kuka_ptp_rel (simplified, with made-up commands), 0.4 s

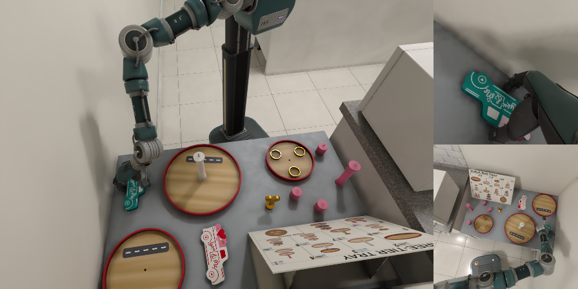R joints 37 85 -80 70 58 -59 119, 294 -709 780, 0 1 -100, -37 -93 -1, 82, tips 15 -2 124, 23 95 126, 6 95 125, -10 40 66, -21 39 60. Torso joints 723. Base. Camera 791 -610 1579, -51 27 -81, 50 87 -3

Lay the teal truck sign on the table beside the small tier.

PTP_REL {A1 -0.25, A2 -0.70, A3 -0.10, A4 -0.93, A5 0.03, A6 0.46, A7 -0.04}
GRIP(78.2)
SET_thumb({thumb_x -0.1, thumb_y 3.9, thumb_z 0.0})
SET_index({index_x 0.0, index_y -2.1, index_z -0.5})
SET_middle({middle_x 0.0, middle_y -3.3, middle_z -0.4})
